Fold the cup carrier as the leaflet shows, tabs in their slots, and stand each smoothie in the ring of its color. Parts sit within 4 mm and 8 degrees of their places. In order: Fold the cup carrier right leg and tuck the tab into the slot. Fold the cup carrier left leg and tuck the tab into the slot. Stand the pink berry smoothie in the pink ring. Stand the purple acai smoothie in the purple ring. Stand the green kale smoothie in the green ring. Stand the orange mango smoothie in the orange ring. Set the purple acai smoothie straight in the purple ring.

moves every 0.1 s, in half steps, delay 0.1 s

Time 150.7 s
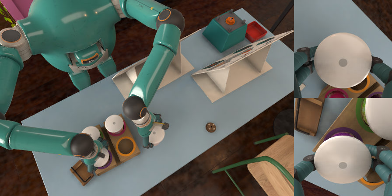C565 R447714287501600500531500595065t500458645i512539639m488540643e374648302 L503694305526596491469500405065t500542645i512460642m488460642e517622378

hold
hold
R499498502499500502500
R499494502497500500500
R500494500494500498500
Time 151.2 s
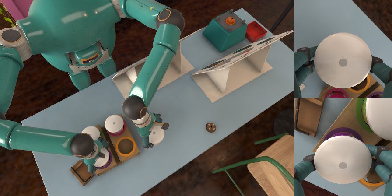C565 R447714287500600499531500595065t500458645i512539639m488540642e374648302 L503695305526596491469500405065t500542645i512460642m488460642e517622378

R501494498491500495500
R500500500
R500506500
R498506499
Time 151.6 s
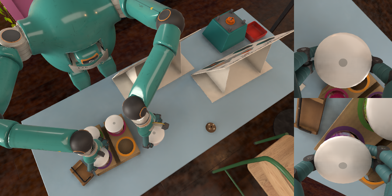C565 R447714286502600495531504595065t500458645i512539639m488540642e373647302 L503694305526596491469500405065t500542645i512460642m488460642e517622378

hold
hold
R500504500499500502500t500515498i500486497m500487498
Rt500505500i500495500m500496500
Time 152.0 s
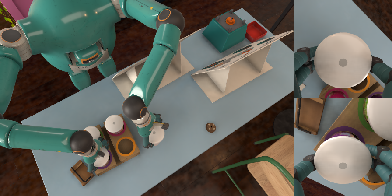C565 R447715286502600495531504595065t500458645i512540639m488540642e373648302 L503694305526596491469500405065t500542645i512460642m488460642e517622378

Rt500499500i500501501m500501501
Rt500498501i500502504m500502504
Rt500497500i500503505m500503504
Rt500496500i500501505m500503503
Rt500487500i500513504m500512501
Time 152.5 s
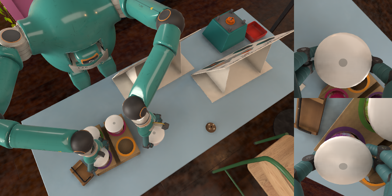C565 R447715286502600495531505595072t500454645i512543643m488543646e373648302 L503695305526596491469500405065t500542645i512460642m488460642e517622378

Rm500512500
Rt500492500i500511501m500510500
hold
hold
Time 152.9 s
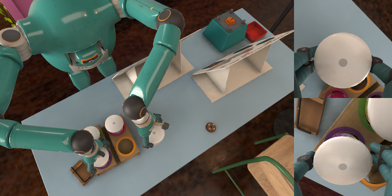C565 R447715286502600494531505595094t500443645i512554646m488554646e373648302 L503694305526596491469500405065t500542645i512460642m488460642e517622378

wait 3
R500496500
R500484500e499484502
R498468499
R497452500
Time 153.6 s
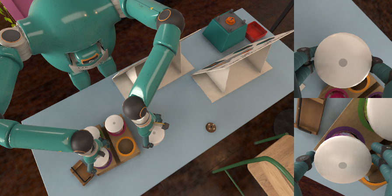C565 R447713286502600494531505595095t500443645i512556646m488555647e373645303 L503694305526596491469500405065t500542645i512460642m488460642e517622378

R491444498 L496500499
R479440491 L475500496
R461446485 L449502491502500501500
R439458478 L423504485
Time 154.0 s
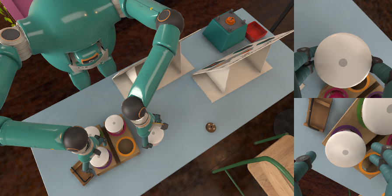C565 R445702285502600494531505595095t500443645i512556646m488555647e370641303 L501695305526596491469500405065t500542645i512460642m488460642e515622377

R424472474 L408506481
R414482471e426482511 L406506480502500501500
R414486471 L414508484
R412486472 L433508488
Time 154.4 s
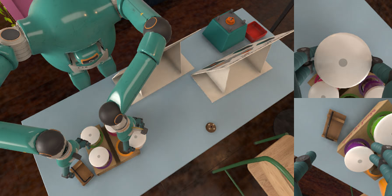C565 R427695280502600494531505595095t500443645i512556646m488555647e353636305 L480697301525596493469501405065t500542645i512460642m488460642e501625368

R414488474 L452506490
R429490477 L475502496
R445492483
R470494489500500500500
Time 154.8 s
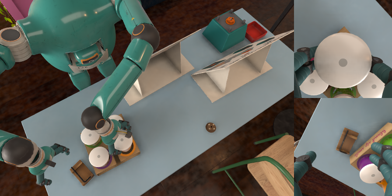C565 R411693275502600494531505595095t500443645i512556646m488555647e342636309 L471698300525596493469501405065t500542645i512460642m488460642e496626366

hold
R500500500 L500498500
hold
L498500499
R500500500 L498514499500500503500
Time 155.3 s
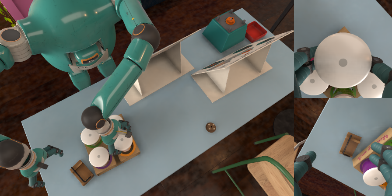C565 R407692274502600494531505595095t500443645i512556646m488555647e339636310 L472698300525596493469501405065t500542645i512460642m488460642e497626366

L501530498
L503542500
L500546500
L497546500
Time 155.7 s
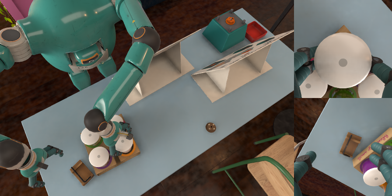C565 R407692274502600494531505595095t500443645i512556646m488555647e339636310 L472704299524597493469501405065t500542645i512460642m488460642e497629365

L499540502
L500528500
L500520500
L500512500
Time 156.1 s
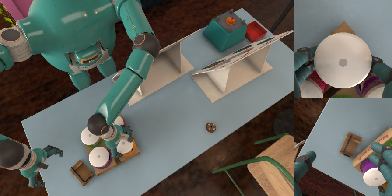C565 R407692274502600494531505595095t500443645i512556646m488555647e339636310 L472713299524597493469501405065t500542645i512460642m488460642e497634364

L500506500
L500504500
hold
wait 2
L500506500t500485498i500513499m500513497
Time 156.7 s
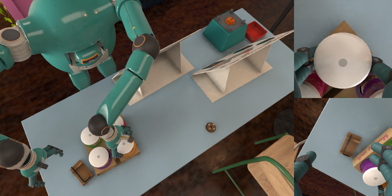C565 R407692274502600494531505595095t500443645i512556646m488555647e339636310 L472715299524597493469500405066t500542645i512459642m488460641e497635364

Lt500495500i500504500m500505500
Lt500501501i500499501m500499501
Lt500502501i500498503m500498504
Lt500503501i500497505m500497505
Lt500504501i500496504m500496504
Lt500512500i500488502m500488502
hold
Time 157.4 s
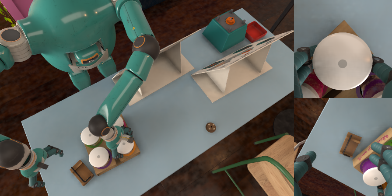C565 R407692274502600494531505595095t500443645i512556646m488555647e339636310 L472715299524597493469501405073t500546646i512455646m488456646e497636364

Lm500491500
hold
Lt500502500
Li500499500
hold
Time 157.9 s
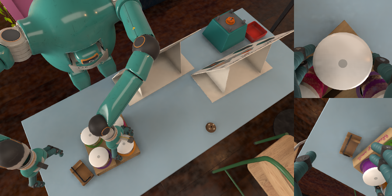C565 R407692274502600494531505595095t500443645i512556646m488555647e339636310 L472715299524597493469501405095t500557646i512445647m488445647e497636364

hold
L500498500e496494499
L500484500e498484503
L500466500
L500452503
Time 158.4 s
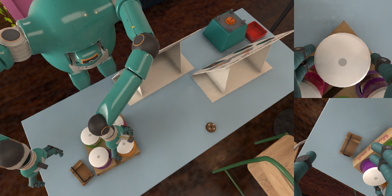C565 R407692274502600494531505595095t500443645i512556646m488555647e339636310 L472713299524597493469500405095t500557646i512444647m488445647e496634364

L505442504
L520438510
L536444518
L558454527
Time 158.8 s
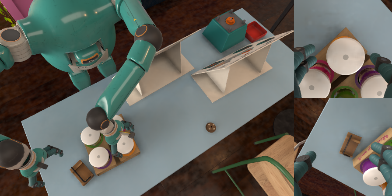C565 R407692274502600494531505595095t500443645i512556646m488555647e339636310 L475701301524597493469500405095t500557646i512444647m488445647e499627366

L573466534
L580476537
L583480540
L583482540
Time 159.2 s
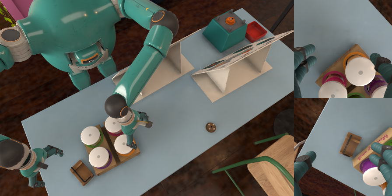C565 R407692274502600494531505595095t500443645i512556646m488555647e339636310 L491694308524597493469500405095t500557646i512444647m488445647e511621375

L580484537e550484549
L569486531e540486544
L553488523e531494535
L529494512e515498517
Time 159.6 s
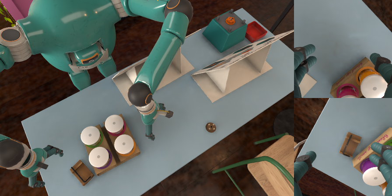C565 R407692274502600494531505595095t500443645i512556646m488555647e339635310 L507690315524597493469500405095t500557646i512444647m488445647e523618385

L509500505
hold
hold
hold
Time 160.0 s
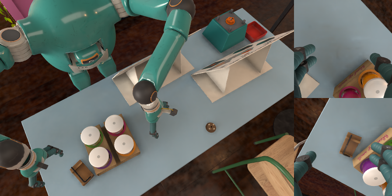C565 R407692274502600494531505595095t500443645i512556646m488555647e339636310 L509690316524597493469501405095t500557646i512444647m488445647e525618388

hold
hold
hold
hold
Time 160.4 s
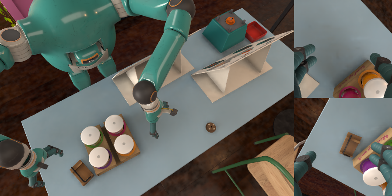C565 R407692274502600494531505595095t500443645i512556646m488555647e339636310 L509690316524597493469501405095t500557646i512444647m488445647e525618388

hold
hold
hold
hold
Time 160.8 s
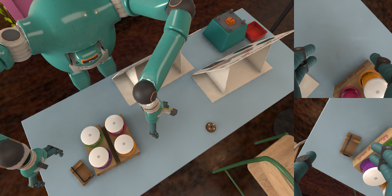C565 R407692274502600494531505595095t500443645i512556646m488555647e339636310 L509690316524597493469501405095t500557646i512444647m488445647e525618388

done
